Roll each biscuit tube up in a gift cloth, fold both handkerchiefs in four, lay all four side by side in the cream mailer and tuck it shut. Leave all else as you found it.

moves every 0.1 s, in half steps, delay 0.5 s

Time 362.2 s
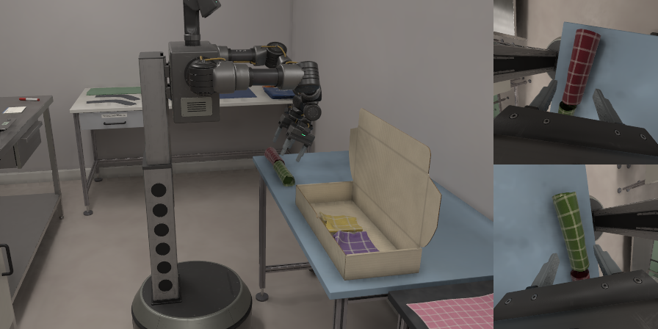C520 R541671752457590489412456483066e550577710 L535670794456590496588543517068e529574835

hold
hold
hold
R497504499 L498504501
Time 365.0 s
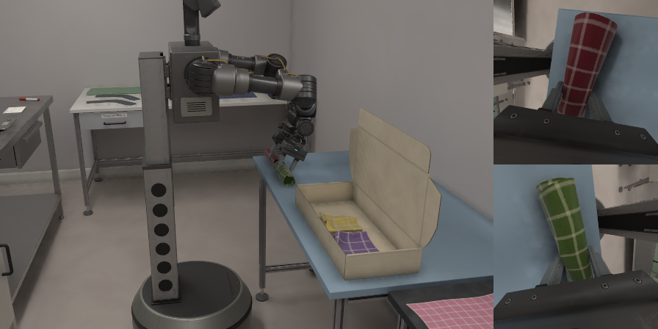C520 R534685750457590489412456483045e549587709 L528685793456590497588544517045e528585835

R500496500 L500496500
R502490499 L500488500
R502480499 L501478502
R499472498 L499472503
R499466498e505472491 L499468503
R502464499e504466494 L501464502
R502464499e503472492 L501464502
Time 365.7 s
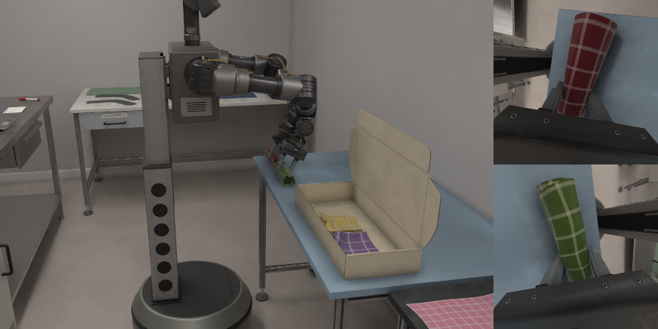C520 R534685750457590489412456483045e549587709 L528685793456590497588544517045e528585835

R503466497e506478493 L501468502
R501476497e501482493 L501476502
R500484500 L500482500
R500490500
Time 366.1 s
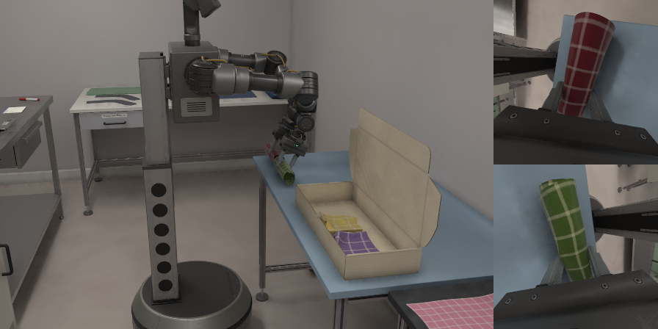C520 R534678750457590489412456483045e550582707 L528678794456590497588544517045e528580837

hold
hold
hold
hold
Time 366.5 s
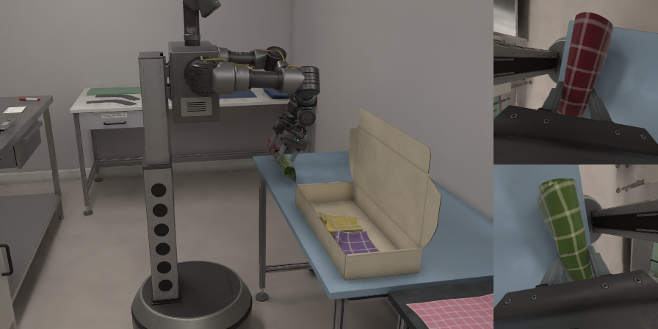C520 R535673750457590489412456483045e551578706 L528673794456590497588544517045e528577838

hold
hold
hold
R499494492500496500500 L498492501500502500500
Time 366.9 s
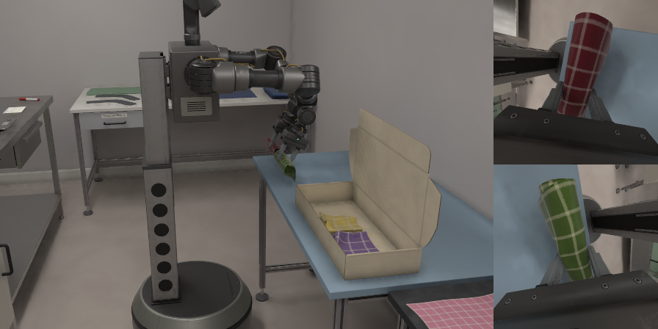C520 R535673750457590489412456483045e551578706 L528673794456590497588544517045e528576838

R501486482500492500500 L496482502500508500500
R503474466500488500500 L495468504500516500500
R504466455500482500500 L492458506500522500500
R507460445500478500500 L492450506500526500500
R506458443500478500500 L491448508500530500500
R507458445500476500500 L490454513500532500500e500450480
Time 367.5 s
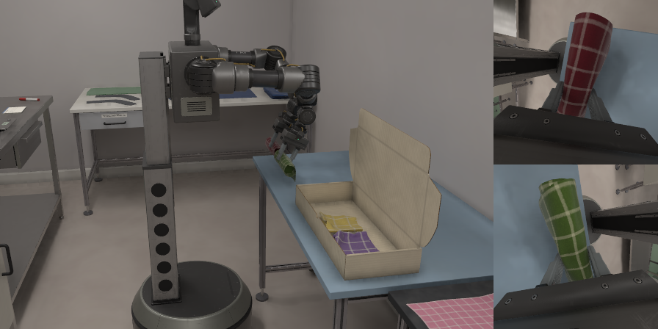C520 R535672748457590488412456481045e551577705 L528672794456590497589544515045e528575838

R506460447498474501500 L490464517501530502500e500444480
R504464455498470501500e497448493 L492470521501530502500e499444478
R503470462500470500500e493442505 L492474523500530500500e497456482
R502474469500468500500e491448510 L493478525500530500500e496464491
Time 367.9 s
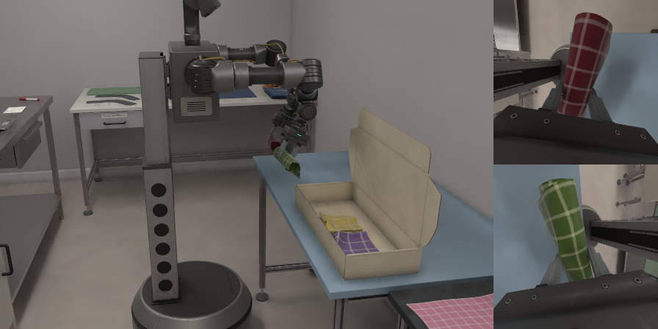C520 R536665740459590484415456470045e552571700 L527664795456590504590544501045e529570837

R503474471498466501500 L493478525500530500500
R503474471498466501500 L493478525500530500500
R503476471500466500500 L493480525502530499500
R501478471500466500500 L494480522502530499500
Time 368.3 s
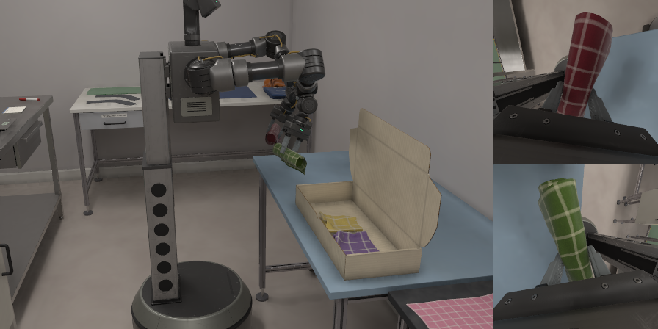C520 R537658730463590476422456455045e553563695 L525657799458590513588544482045e529559834

R501480473500468500500 L494482520500526500500
R503484481500476500500 L496486517500520500500
R502488488500486500500 L497492512500512500500
R502494495499492498500
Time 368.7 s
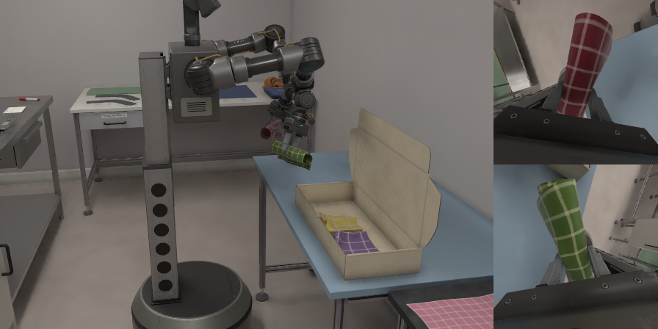C520 R537653724469590468435456438045e551554697 L524652804462590522582544464045e528552833

R501498497
L500498500
hold
hold
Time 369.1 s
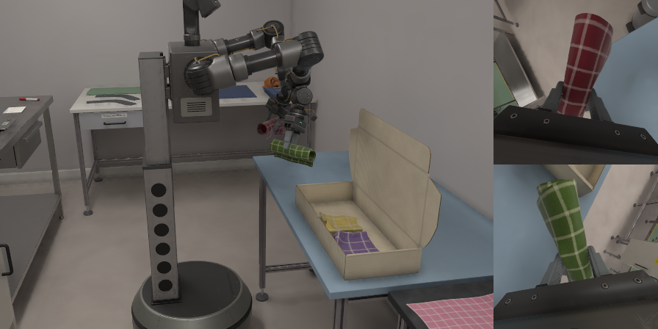C520 R538649719476590463448456427045e550548696 L523649808466590528575544451045e527548832

hold
B500500499
B500500497
B500500495
B500500492
B500500489
B500500487
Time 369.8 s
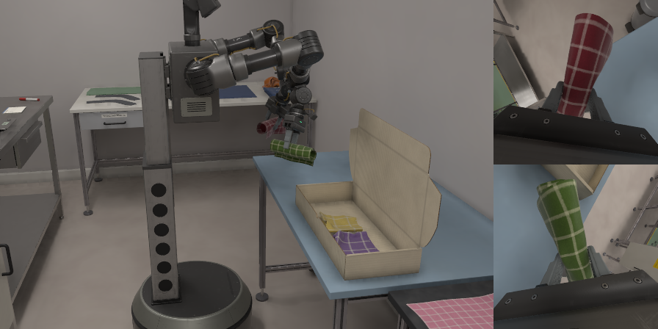C520 R538649718478590462450456425045e550548697 L523649808466590528575544450045e526547832

B500500486
B500500485
B500500484
B500500484
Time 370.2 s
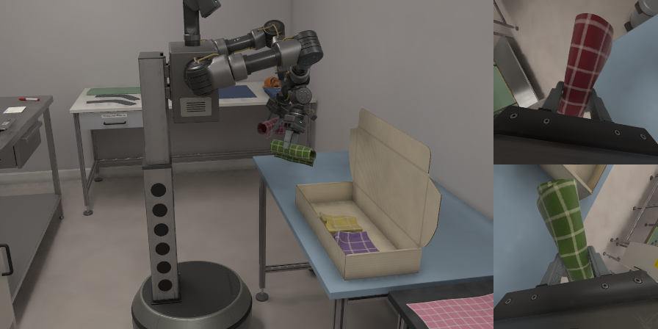C520 R537649716477590463448456426045e548548694 L524649806467590529574544449045e528547830

B500500484
B500500484
B500500485
B500500486
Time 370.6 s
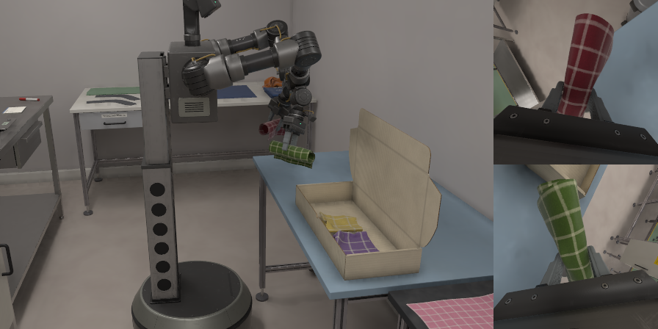C520 R536649712475590464445456429045e546548688 L526649802468590530571544445045e532547826

B500500488
B500500490
B500500492
B500500494
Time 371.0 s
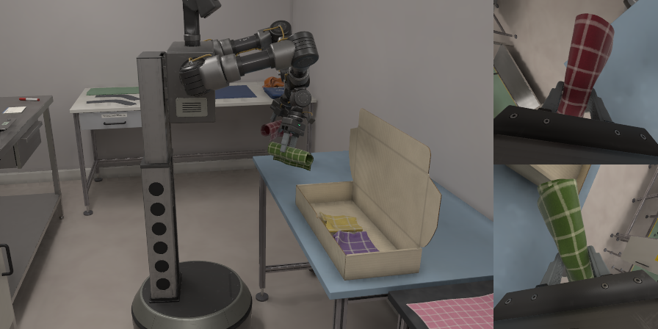C520 R534649707474590465442456431045e543548683 L529649797470590532569544442045e536547821

hold
B500500499
B500500498
B500500495
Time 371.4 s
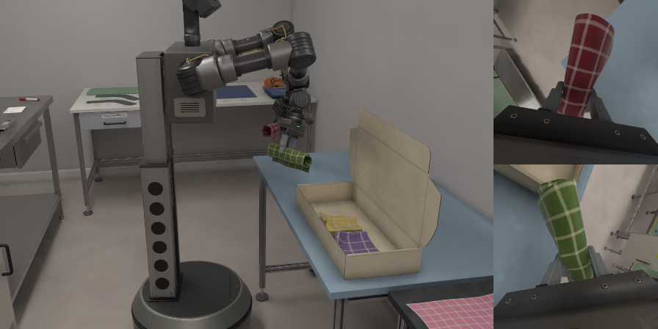C520 R532649703472590466439456434045e541548679 L531649794471590533567544440045e538547817

B500500492
B500500489
B500500487
B500500486
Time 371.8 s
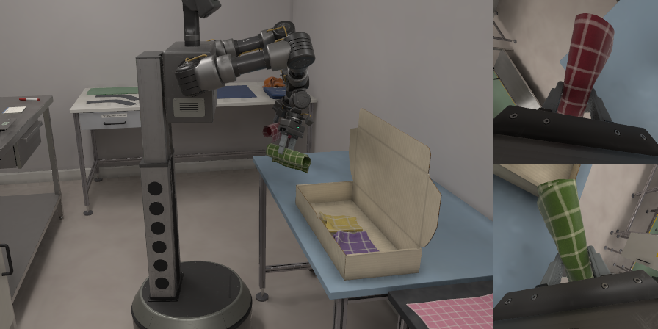C520 R532649702472590466439456434045e540548678 L531649793471590533566544439045e539547816

B500500485
B500500484
B500500484
B500500484
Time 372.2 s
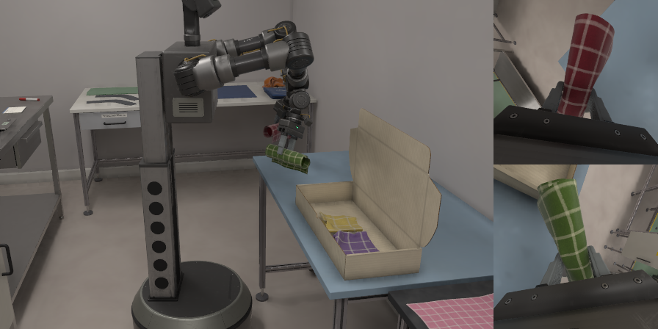C520 R531649700471590467437456435045e539548676 L532649791472590534565544437045e540547814

B500500484
B500500485
B500500486
B500500488
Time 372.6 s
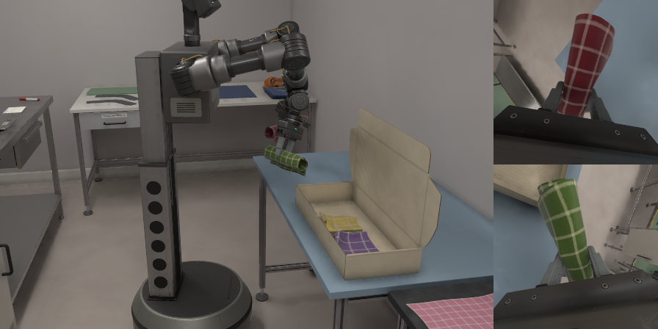C520 R528649695470590468434456439045e534548670 L534649785474590535561544434045e544547808

B500500490
B500500493
B500500495
L500500500500500500505
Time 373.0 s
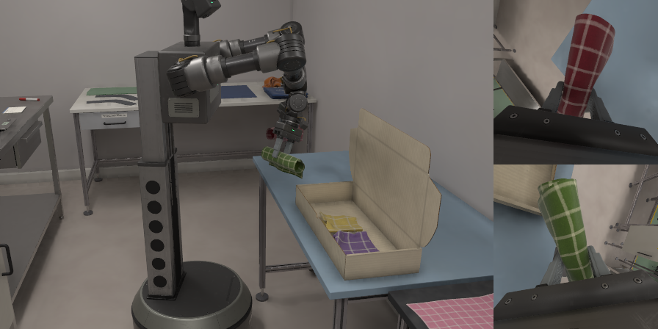C520 R526649690468590470431456442045e531548665 L536649780475590536558544431045e546547802

B500500498
B500500497
B500500495
B500500492
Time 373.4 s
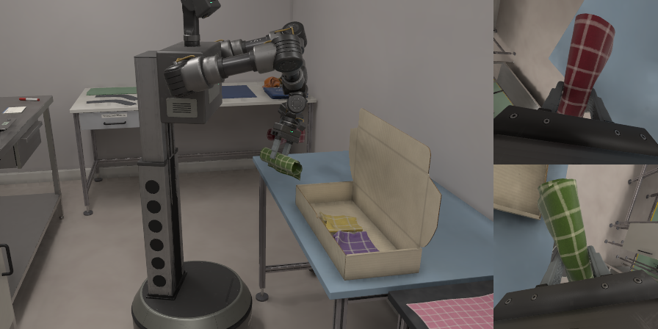C520 R524649688468590471430456444045e529548663 L537649778476590537556544430045e547547800

B500500489
B500500487
B500500486
B500500485
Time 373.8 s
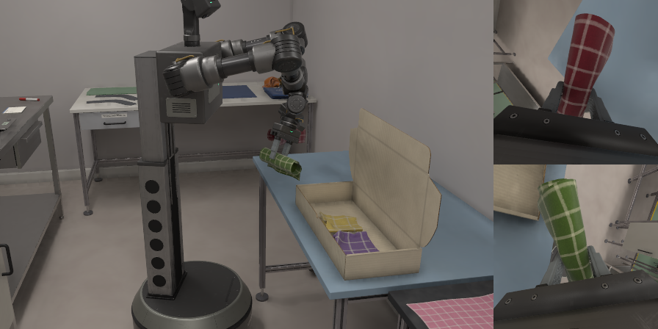C520 R524649687467590471429456444045e528548662 L537649777477590537556544429045e548547799

B500500484
B500500484
B500500484
B500500484
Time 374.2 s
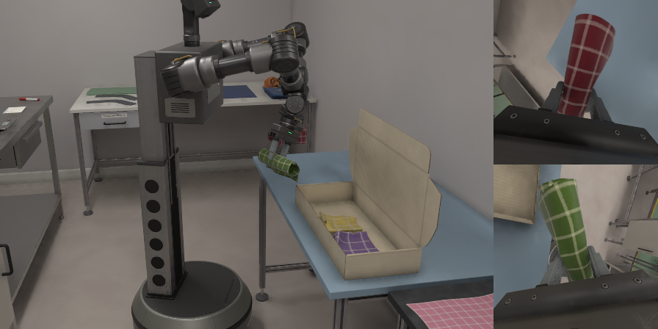C520 R522649684466590472428456447045e526548659 L538649773478590538554544428045e549547795

B500500485
B500500486
B500500488
B500500490
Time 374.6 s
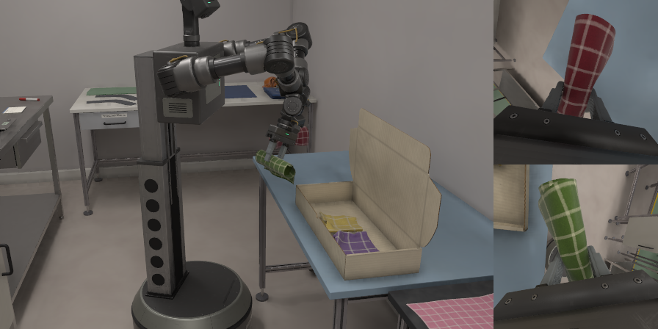C520 R518649679465590474425456451045e520548654 L539649768480590539550544425045e552547788

B500500493
B500500495
hold
B500500499
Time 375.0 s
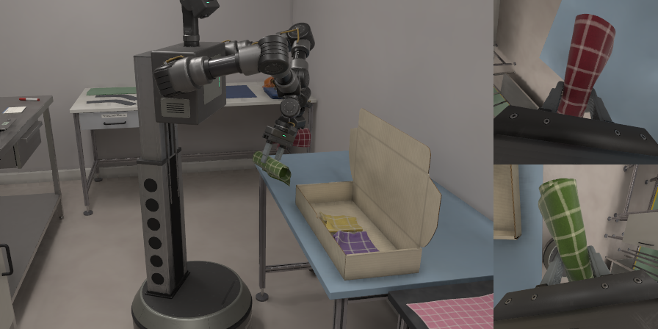C520 R515649675464590476423456454045e516548650 L540649763482590540546544423045e554547783

B500500497
B500500494
B500500492
B500500490
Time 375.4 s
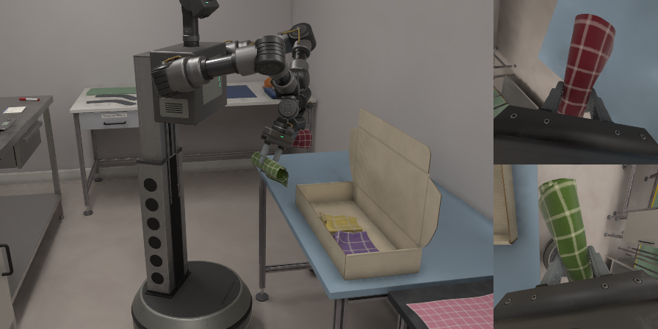C520 R514649674463590476422456456045e515548649 L540649760482590540545544422045e554547781

B500500487
B500500485
B500500484
B500500484
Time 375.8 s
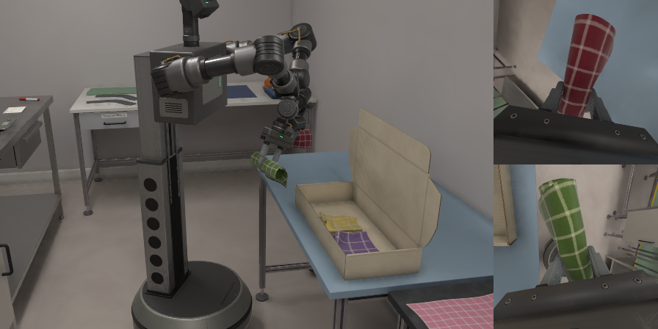C520 R513649673463590477421456457045e513548647 L540649759483590540544544421045e555547779

B500500484
B500500484
B500500484
B500500485
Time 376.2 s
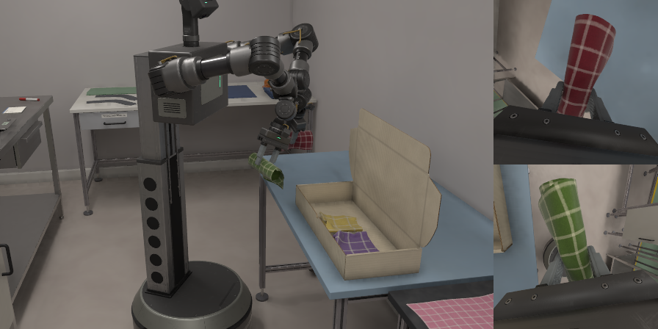C520 R510649670462590478420456459045e510548645 L541649755484590541541544420045e556547775

B500500487
B500500488
B500500490
B500500493
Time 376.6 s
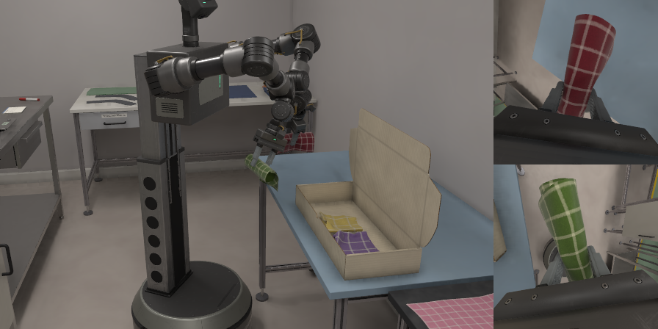C520 R506649666461590480418456463045e505548641 L541649750486590542537544418045e557547768

B500500496
hold
B500500498
B500500496
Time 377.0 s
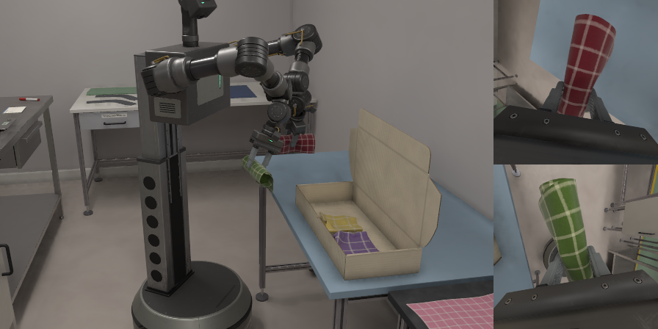C520 R503649663460590482416456467045e500548638 L541649745488590542533544416045e558547763

B500500494
B500500492
B500500489
B500500487
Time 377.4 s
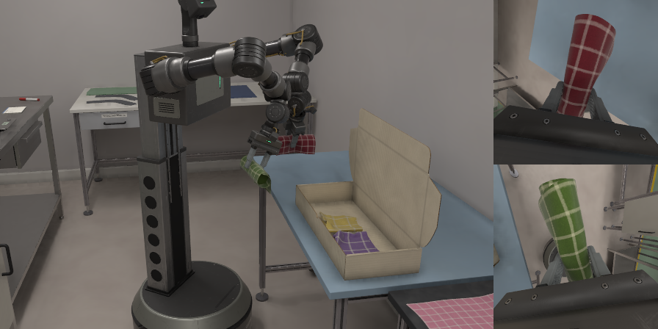C520 R501649662460590482416456468045e498548637 L541649743489590542532544416045e558547761

B500500486
B500500485
B500500484
B500500483
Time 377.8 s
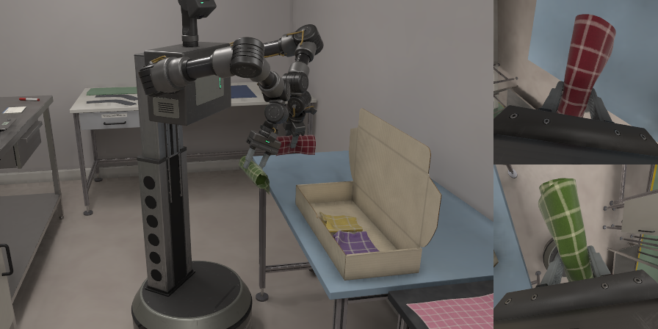C520 R500649660460590483415456470045e496548635 L541649741490590543530544415045e558547758

B500500483
B500500484
B500500486
B500500487
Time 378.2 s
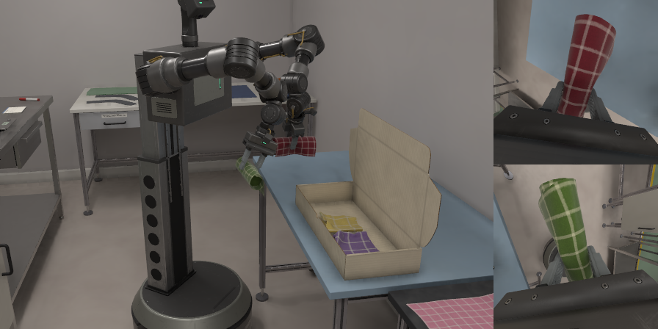C520 R496649658459590485414456473045e492548633 L541649737491590543527544414045e559547754

B500500488
B500500491
B500500493
B500500496
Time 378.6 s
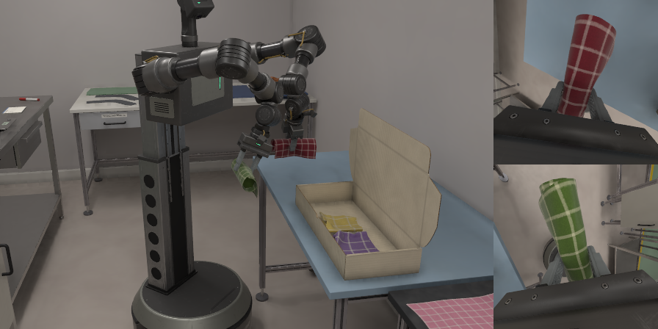C520 R491649654458590487413456478045e485548629 L540649731494590543522544413045e559547746

hold
B500500498
B500500496
B500500494
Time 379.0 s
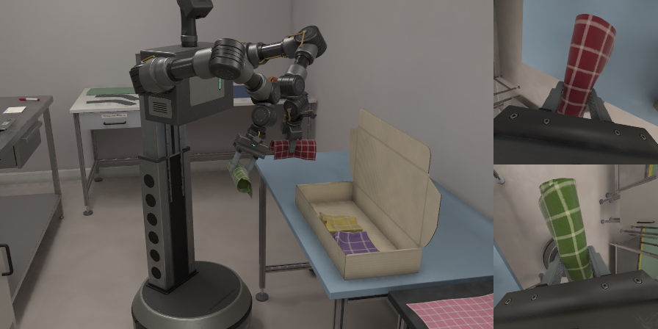C520 R488649652458590488412456481045e482548628 L539649727495590544520544412045e559547742

B500500491
B500500489
B500500487
B500500486
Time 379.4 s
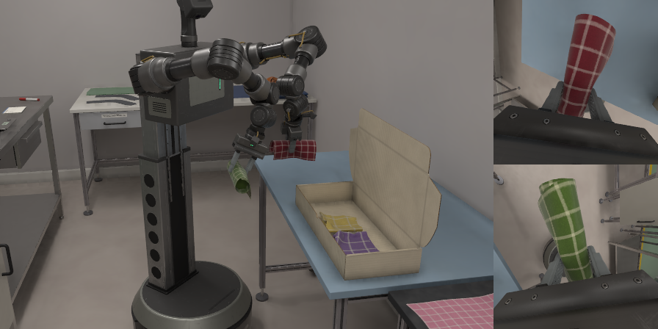C520 R487649652458590489412456482045e481548628 L539649726496590544519544412045e559547741

B500500484
B500500484
B500500483
B500500484
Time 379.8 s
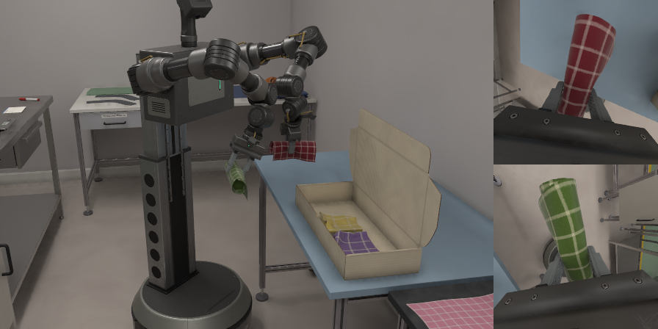C520 R484649650458590490411456484045e476548626 L538649723497590544516544411045e558547737

B500500484
B500500485
B500500487
B500500489
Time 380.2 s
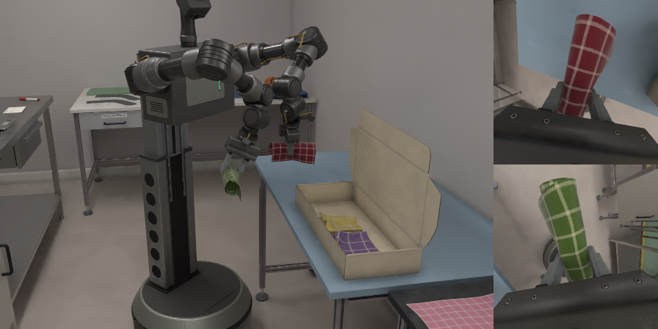C520 R480649648457590492411456488045e472548624 L537649719499590544512544411045e558547732

B500500491
B500500494
B500500496
hold
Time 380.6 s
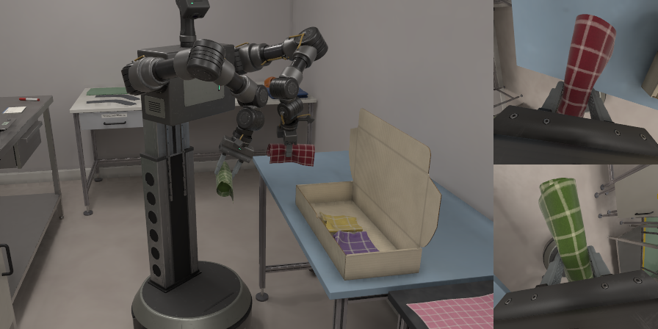C520 R475649645457590494410456493045e465548622 L536649713501590544508544410045e557547725

B500500498
B500500496
B500500494
B500500491
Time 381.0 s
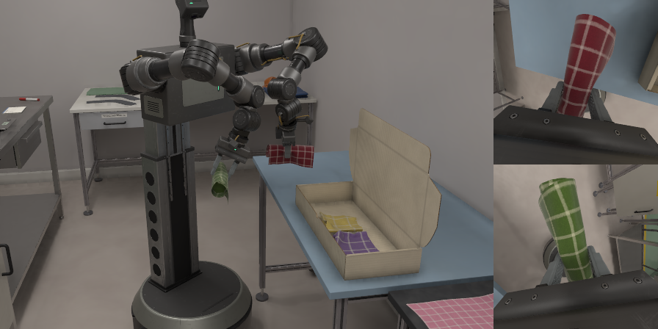C520 R472649644457590495410456495045e462548621 L535649710502590544505544410045e556547722

B500500489
B500500486
B500500485
B500500484
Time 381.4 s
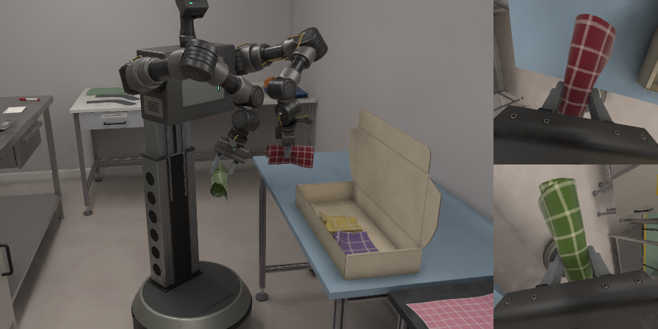C520 R472649644457590495410456496045e461548621 L535649710502590544505544410045e556547721

B500500484
B500500484
B500500484
B500500484
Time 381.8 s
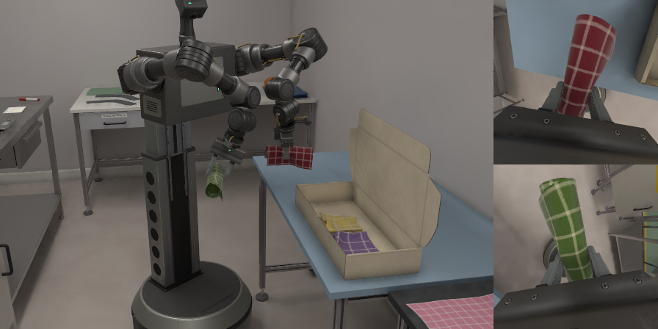C520 R468649643456590497410456499045e457548620 L533649706504590544502544410045e555547717

B500500485
B500500487
B500500490
B500500492
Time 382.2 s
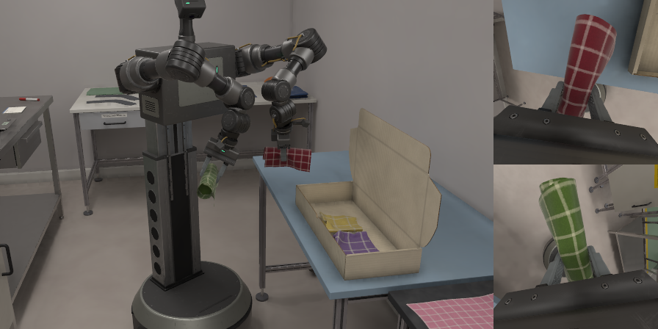C520 R463649641456590499410456503045e451548619 L531649701506590543497544410045e554547711

B500500493
hold
B500500499
B500500498
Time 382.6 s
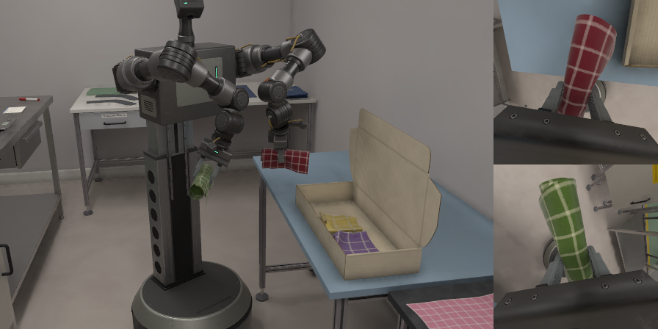C520 R458649639456590501410456507045e445548618 L529649697508590543493544410045e552547705

B500500495
B500500493
B500500491
B500500488
